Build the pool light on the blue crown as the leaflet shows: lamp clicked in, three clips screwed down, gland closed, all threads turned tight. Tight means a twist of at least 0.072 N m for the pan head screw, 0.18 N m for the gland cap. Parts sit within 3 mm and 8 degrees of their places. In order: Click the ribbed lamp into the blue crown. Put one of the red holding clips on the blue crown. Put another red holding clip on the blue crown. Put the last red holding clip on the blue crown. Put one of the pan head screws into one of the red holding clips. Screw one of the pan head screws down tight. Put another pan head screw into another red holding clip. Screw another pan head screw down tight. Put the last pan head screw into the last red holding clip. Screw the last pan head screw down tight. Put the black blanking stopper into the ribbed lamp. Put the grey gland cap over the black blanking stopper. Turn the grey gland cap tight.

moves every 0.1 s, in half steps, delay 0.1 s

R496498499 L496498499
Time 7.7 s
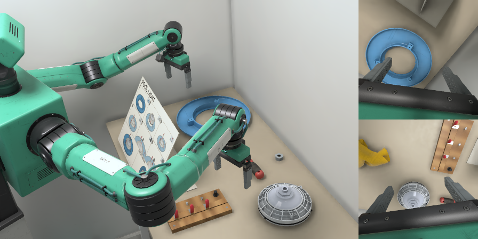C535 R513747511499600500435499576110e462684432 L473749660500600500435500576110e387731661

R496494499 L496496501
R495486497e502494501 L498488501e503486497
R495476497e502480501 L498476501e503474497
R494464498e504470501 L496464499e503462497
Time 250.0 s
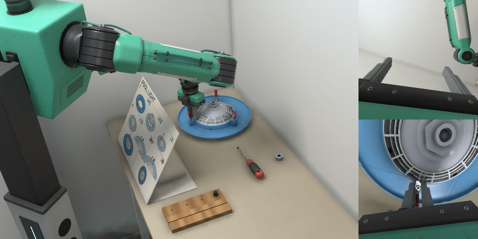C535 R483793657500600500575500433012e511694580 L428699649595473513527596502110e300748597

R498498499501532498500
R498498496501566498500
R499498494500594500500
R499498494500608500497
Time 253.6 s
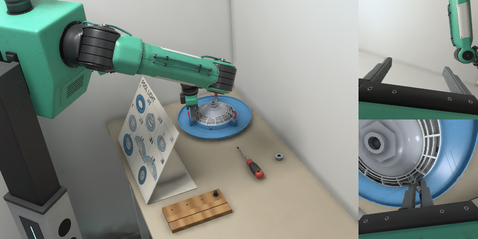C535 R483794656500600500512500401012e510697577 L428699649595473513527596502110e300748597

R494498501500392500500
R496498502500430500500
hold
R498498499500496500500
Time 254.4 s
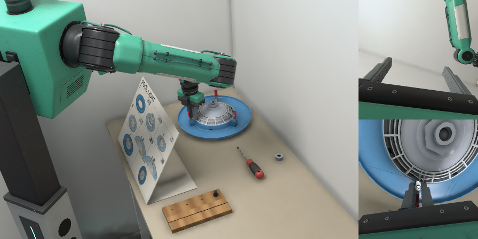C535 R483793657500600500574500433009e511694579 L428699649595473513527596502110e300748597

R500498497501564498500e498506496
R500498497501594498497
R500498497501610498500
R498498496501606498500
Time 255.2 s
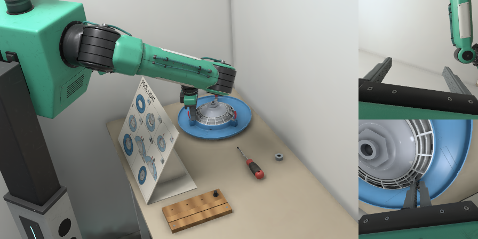C535 R483793656500600500489500401007e509699576 L428699649595473513527596502110e300748598

R498498499500498500506
R498498499500490500500
R497498500500474500500
R497498500500438500500
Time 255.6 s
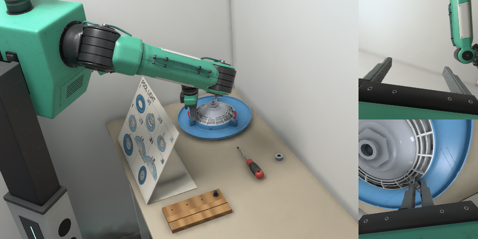C535 R483794656500600500492500400013e509699576 L428699649595473513527596502110e300748598

R496498502500404500500e506480519
R496498502500386500500
R498496503500390500500
R496498502499432502500
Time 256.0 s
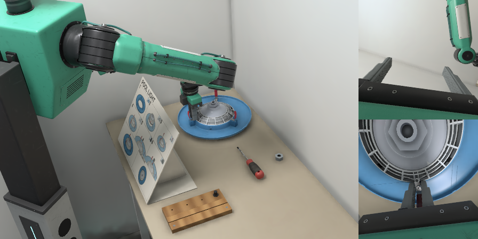C535 R483794657500600500550500414013e511695578 L428699649595473513527596502110e300748597

R497498500500474500500
hold
hold
R497498498500514500494
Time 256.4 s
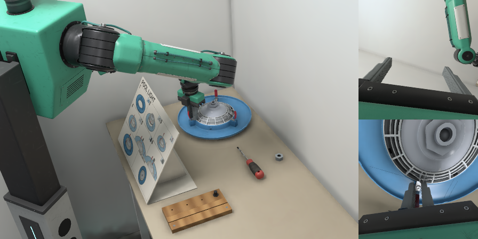C535 R483794657500600500574500433013e511694579 L428699649595473513527596502110e300748597

R498498499500534500500
R500498497500566500500
R498498496500596500500e496514492
R499498494501610498500
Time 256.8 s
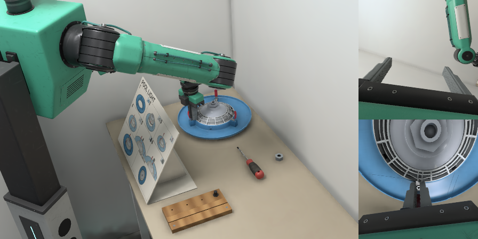C535 R483794657500600500555500417008e511695578 L428699649595473513527596502110e300748597

R498498496501604498500
R498498496500566500500
R497498498500526500500
hold
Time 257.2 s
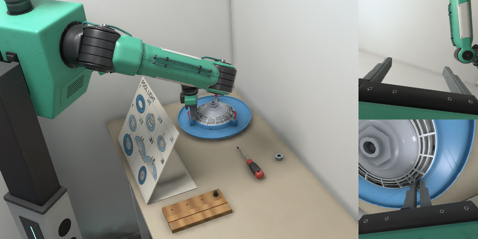C535 R483793656500600500491500400008e510699576 L428699649595473513527596502110e300748597

hold
R498498499500490500505
R498498499500474500500
R497498500498438499500
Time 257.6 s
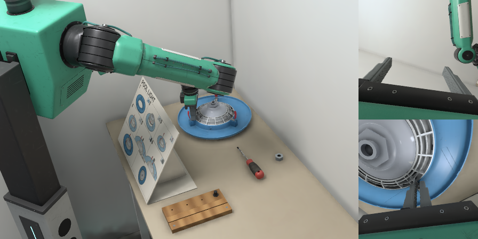C535 R483793656500600500492500400012e510699576 L428699649595473513527596502110e300748597

R498498503497404500500
R497498505499386502500e504476522
R496496502500390500500
R494496501500430500500
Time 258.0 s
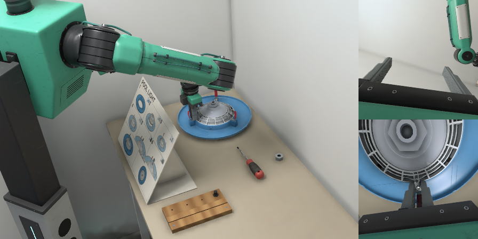C535 R483794656500600499550499413013e511695579 L428699649595473513527596502110e300748597

R496498499500474500500
hold
hold
R498498499500514500495
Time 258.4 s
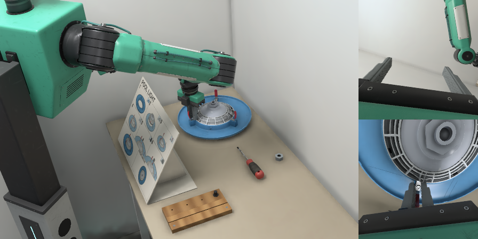C535 R483794657500600500574500433013e511694580 L428699649595473513527596502110e300748598

R498498499500532500500
R500498497500566500500
R499498494501594498500
R499498494501608498497
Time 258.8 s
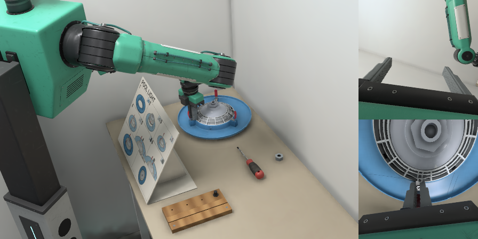C535 R483794657500600499555500417008e511695579 L428699649595473513527596502110e300748598

R498498496501606498500e495516489
R498498496500568500500
R497498498500526500500
hold
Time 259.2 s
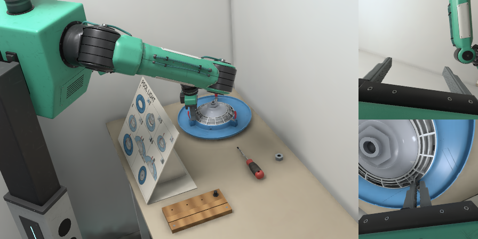C535 R483794656500600500491500400007e510698576 L428699649595473513527596502110e300748597

hold
R498498499500490500505
R498498499500472500500
R497498500500438500500
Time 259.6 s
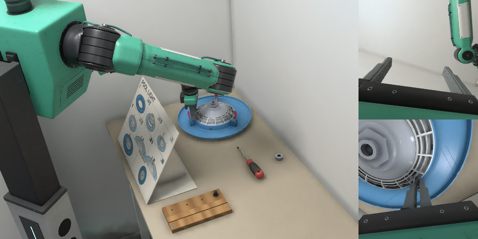C535 R483794656500600500492500400007e510698576 L428699649595473513527596502110e300748597

R498498503500404500500
R498498503500388500500
R498498503499390502500
R496496502500430500500e503484517
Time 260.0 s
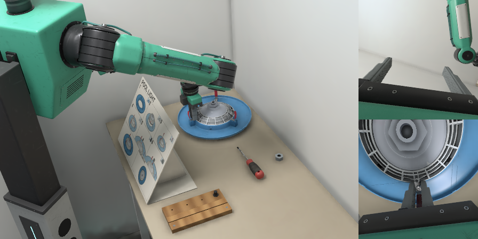C535 R483794656500600500550500413012e511696578 L428699649595473513527596502110e300748597

R497496500500472500500
hold
hold
R497498498500514500495
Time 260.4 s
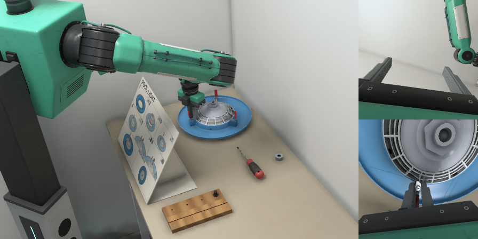C535 R483794657500600500574500433012e511693580 L428699649595473513527596502110e300748597

R497498498501532498500
R500498497501566498500
R498498496500596500500
R499498494500608500500
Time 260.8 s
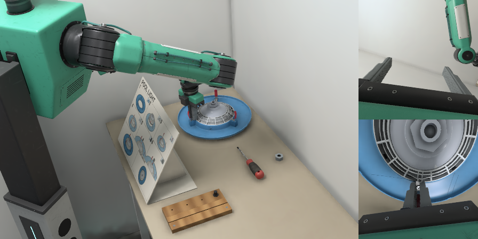C535 R483794657500600500555500417008e511695578 L428699649595473513527596502110e300748597

R498498496500604500500
R498498496500568500500
R497498498500526500500
hold
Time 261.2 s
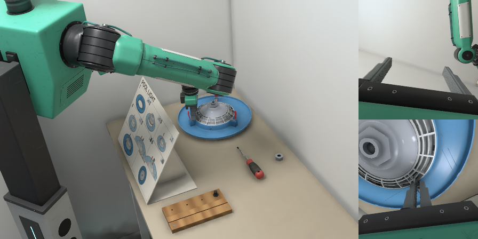C535 R483794656500600500491500400008e510699575 L428699649595473513527596502110e300748597

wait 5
R496498499
hold
hold
R496498499500488500505
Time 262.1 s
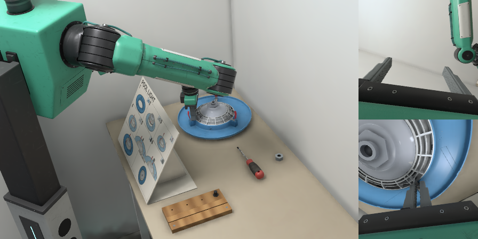C535 R483794656500600500489500401008e510699575 L428699649595473513527596502110e300748597

R496498499500472500500e502490511
R497498500500438500500
R498498503500406500500
R498498503498388499500
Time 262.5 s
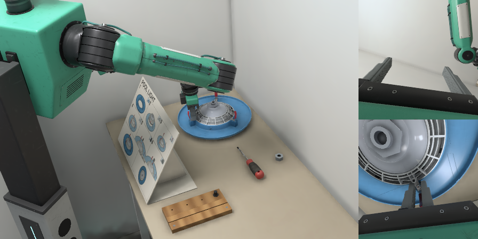C535 R483794656500600500521500402013e510697577 L428699649595473513527596502110e300748597

R496498502500390500500
R496498502500430500500
R497498498500474500500
hold
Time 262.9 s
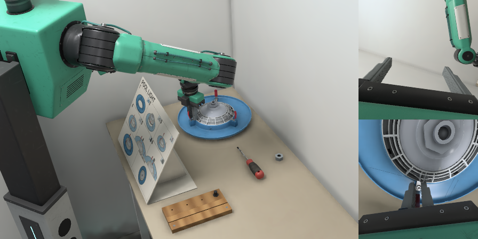C535 R483794657500600500574500433013e511694579 L428699649595473513527596502110e300748598

R498498499500500500500
hold
hold
R498496499500514500495
R498496499500532500500e499500502
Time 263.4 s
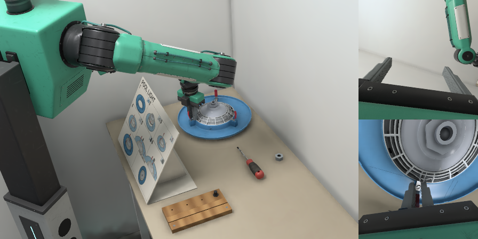C535 R483794657500600500574500433013e511694579 L428699649595473513527596502110e300748598

R498498496500566500500
R498498496501594498500
R499498494501608498497
R499498494500604500506
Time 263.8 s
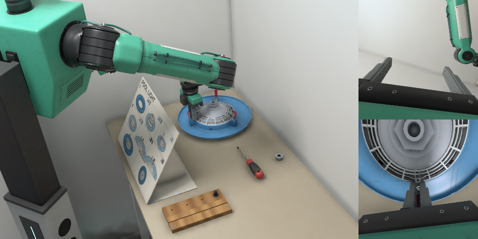C535 R483794656500600500538500408008e510696578 L428699649595473513527596502110e300748598

R498498496500568500500
hold
hold
hold
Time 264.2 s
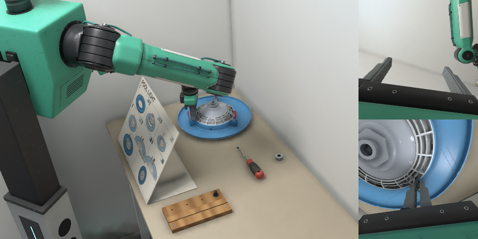C535 R483794656500600500489500401008e509699575 L428699649595473513527596502110e300748598

hold
hold
R497498498500490500510
R498498499500474500505
R499498502500438500500e506484516
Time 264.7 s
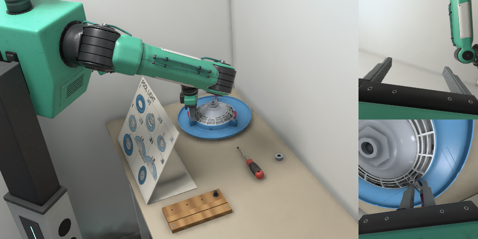C535 R483794656500600500495500400018e509699576 L428699649595473513527596502110e300748598

R498498503500404500500
R495496504498386499500
R493496503497392500500
R496496502500432500500
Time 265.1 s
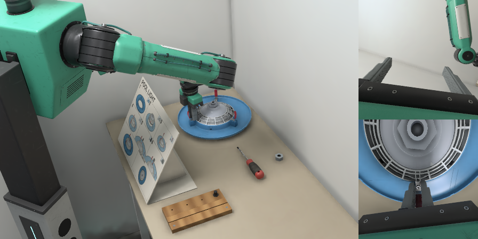C535 R483794657501600500559499419013e511695579 L428699649595473513527596502110e300748597

hold
R498498499500496500500
R498498499
hold
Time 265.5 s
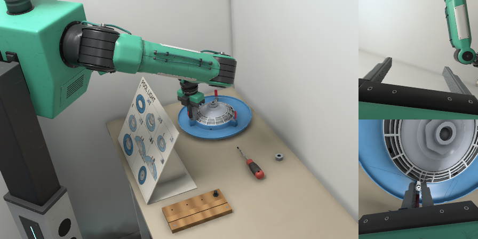C535 R483794657500600500574500433013e511694580 L428699649595473513527596502110e300748597

R498498499500502500495
R498498499500514500500
R498498499500532500500
R498498496501564498500
R499498494501594498500e497512490
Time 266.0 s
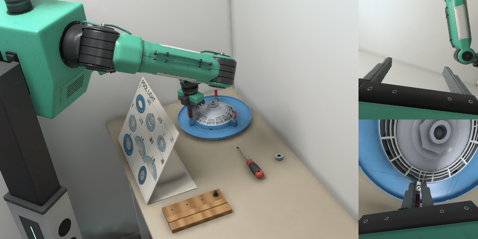C535 R483794657500600499567500425013e511695579 L428699649595473513527596502110e300748597

R499498494501610498500
R498498496500606500500
R498498496500566500497
R497498498500526500500
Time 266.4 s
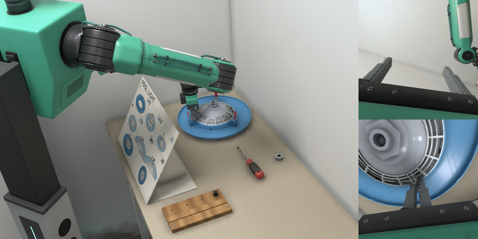C535 R483794656500600500500500400008e510698576 L428699649595473513527596502110e300748597

hold
hold
R498498499500488500506
R497498500500472500500
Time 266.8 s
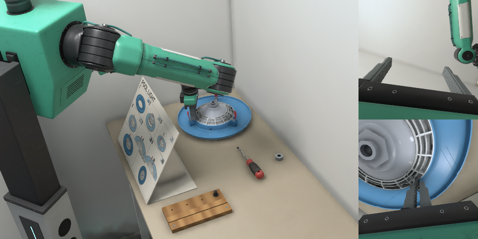C535 R483794656500600500489500401007e510699576 L428699649595473513527596502110e300748597

R497498500500438500500
R496498502500404500500
R496498502500388500500e506476519
R495496504500392500500
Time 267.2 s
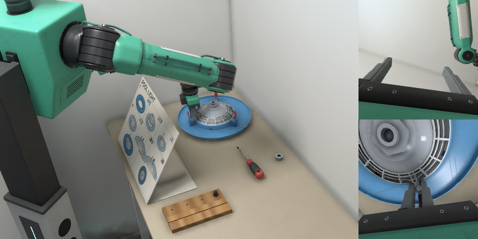C535 R483794656500600500531500405013e510697577 L428699649595473513527596502110e300748597

R496496502500430500500
R497498500500472500500
hold
hold
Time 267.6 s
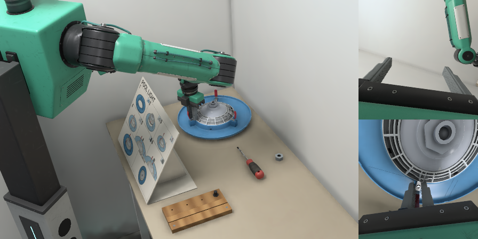C535 R482794657500600500574500433013e511694580 L428699649595473513527596502110e300748597

hold
hold
R498498499500514500494
R498498499500532500500
R498498496500566500500
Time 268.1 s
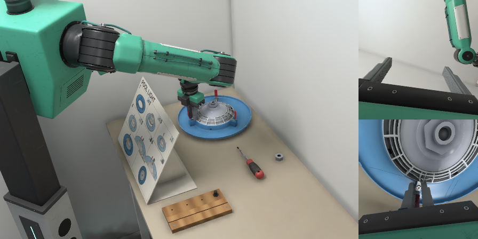C535 R483794657500600500571500430008e511694580 L428699649595473513527596502110e300748597

R498498496500596500500
R499498494500610500500
R498498496501604498500e494516491
R498498496501568498500
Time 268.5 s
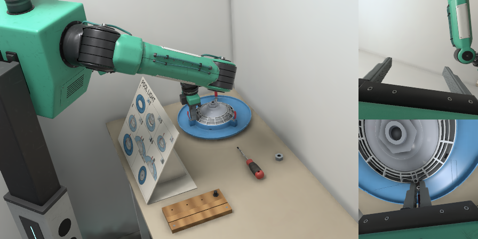C535 R483794656500600500518500402008e510697577 L428699649595473513527596502110e300748597

hold
hold
hold
R498498499500490500505
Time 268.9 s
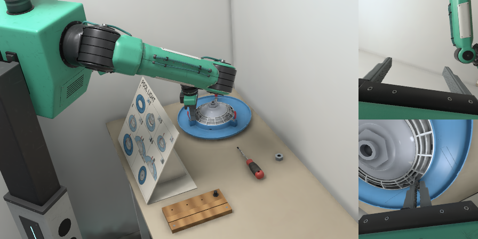C535 R483794656500600500489500401008e510698576 L428699649595473513527596502110e300748597

R498498499498474499500
R497498500497438500500
R495498504499404502500
R497498505500386500500
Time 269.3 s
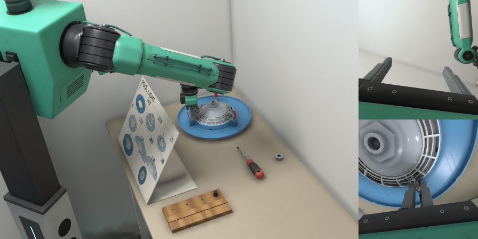C535 R483794656500600499511499401013e510697577 L428699649595473513527596502110e300748597

R496496502500390500500e505478521
R496496502500430500500
hold
R497498498500496500500
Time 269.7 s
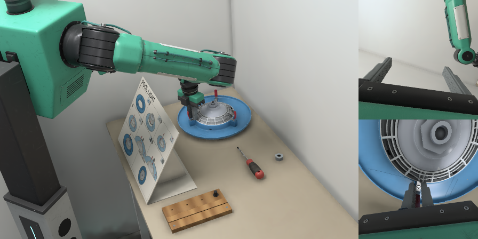C535 R483794657500600500573499431013e511693580 L428699649595473513527596502110e300748597

R498498499
hold
R497498500500504500495
R498498499500514500500
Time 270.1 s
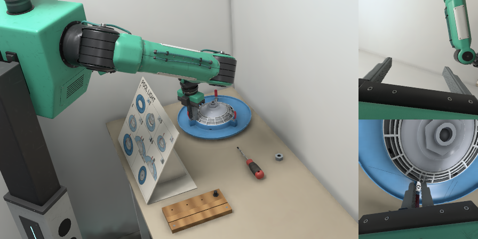C535 R483794657500600500574500433012e511694580 L428699649595473513527596502110e300748597

R498498499500532500500
R498498496501564498500
R498498496501594498497
R498498496501610498500
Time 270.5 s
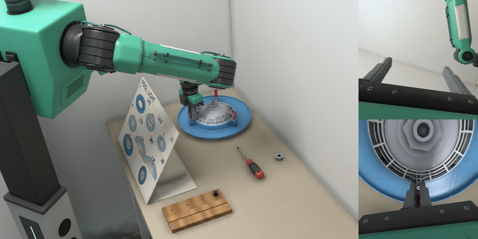C535 R483794657501600500547500412007e511695579 L428699649595473513527596502110e300748597

R498498496500604500500
R498498496500566500500e496508495
hold
R498498499500504500500
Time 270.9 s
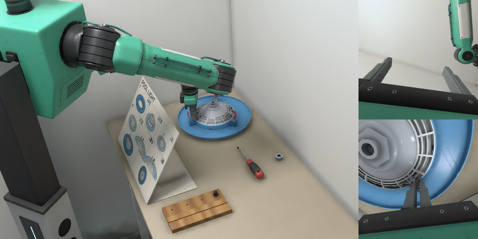C535 R483794656500600499489499401007e509699576 L428699649595473513527596502110e300748597

hold
hold
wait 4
R498498499500490500506
R500498500500474500500
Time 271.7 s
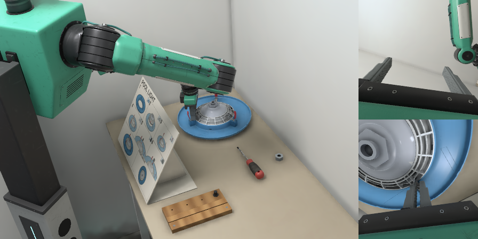C535 R483794656500600499490499401007e510698576 L428699649595473513527596502110e300748598

R499498502500438500500
R498498503500404500500
R496498502500386500500
R496496502500392500500e506478519
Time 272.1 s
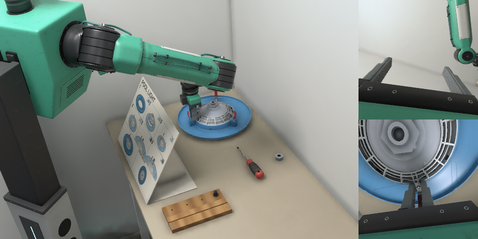C535 R483794657500600500541500409013e510696578 L428699649595473513527596502110e300748598

R496496502500432500500
R497496500500474500500
R496498499
R497498498500500500500
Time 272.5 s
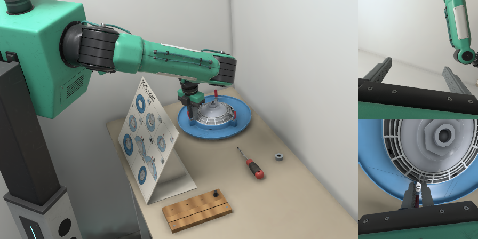C535 R483794657500600500574500433013e511693580 L428699649595473513527596502110e300748597

R497498498500502500494
R498498499500514500500
R498498499500532500500
R498498499500564500500
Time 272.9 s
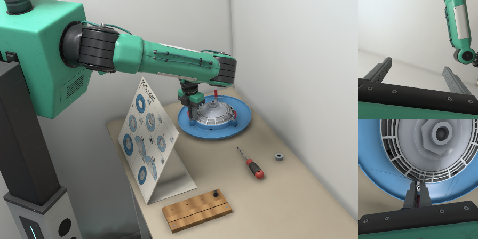C535 R483794657500600500569500428008e511694580 L428699649595473513527596502110e300748597

R500498497501594498500
R498498496501610498500
R498498496501606498500
R497498498500568500500
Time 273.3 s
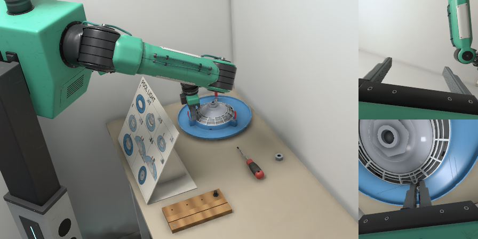C535 R483794656500600500509500400008e510697577 L428699649595473513527596502110e300748597

R498498499500526500500
Re501494506
hold
hold
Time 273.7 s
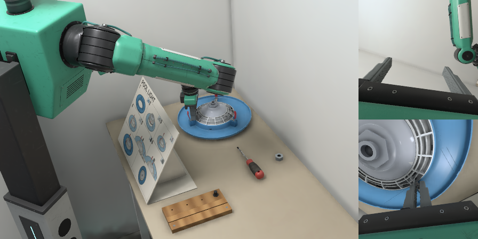C535 R483794656500600499489499401008e510699576 L428699649595473513527596502110e300748597

R497498500500490500505
R497498500500474500500
R497498500500438500500
R496498502500404500500
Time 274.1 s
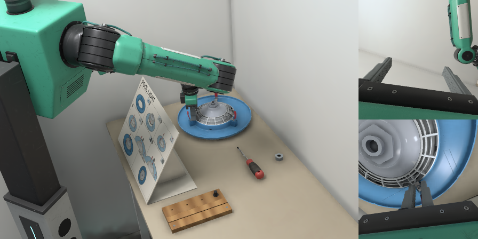C535 R483794656500600499503499400013e510698577 L428699649595473513527596502110e300748598

R496496502500388500500
R496498502500390500500
R496498502500430500500e504484515
hold
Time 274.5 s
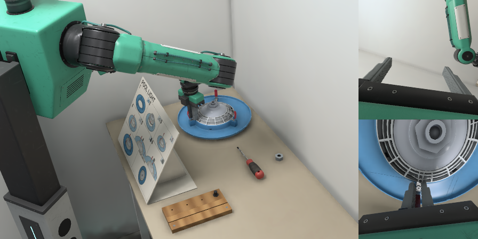C535 R483794657500600500571500430013e511695579 L428699649595473513527596502110e300748597

R497496498500496500500
R497498498
hold
R498498499500504500495
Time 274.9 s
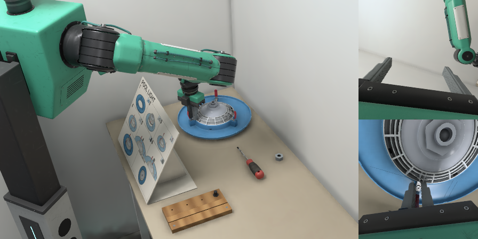C535 R483794657500600500574500433013e511693580 L428699649595473513527596502110e300748597

R498498499500514500500
R498498499500532500500
R500498497500564500500
R500498497501594498497
